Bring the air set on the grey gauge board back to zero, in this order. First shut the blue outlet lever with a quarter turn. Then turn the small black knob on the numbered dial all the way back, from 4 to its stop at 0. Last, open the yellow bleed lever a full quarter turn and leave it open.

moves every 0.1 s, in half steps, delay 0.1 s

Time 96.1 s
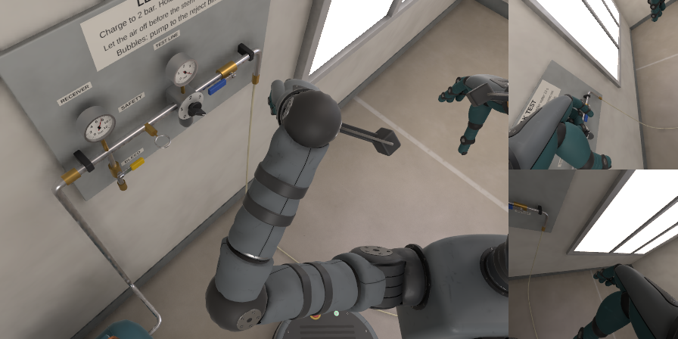C560 R608635359500600500498500600096t515488623i521606624m504606625r487607622l472604602e674603329 L528632347484598514469509405044t515494624i516415625m506457575r490460566l478461559e507635279

L495548536513548533500t500494500i500506500
L494550538510548536500t500496500
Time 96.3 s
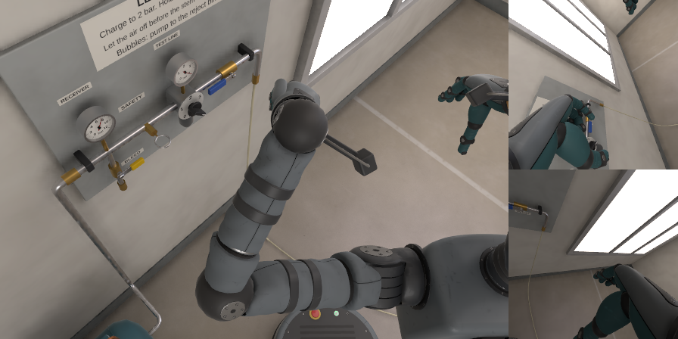C560 R608635359500600500498500600096t515488623i521606624m504606625r487607622l472604602e674603329 L527638352475594523451508413034t515488624i516421625m506457575r490460566l478461559e504642283

L493552537508546540500t500497500
L493554537508544540500t499500500i500501500
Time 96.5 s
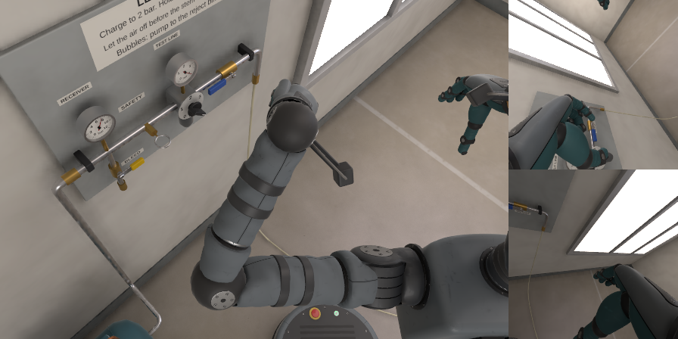C560 R608635359500600500498500600096t515488623i521606624m504606625r487607622l472604602e674603329 L526643356466589531435502424033t515487624i516421625m506457575r490460566l478461559e502648288

L492554539506542542500t500495500i500508500m500500498r500500499
L491554541503542545500t500499500i499501500m500500499r500500499
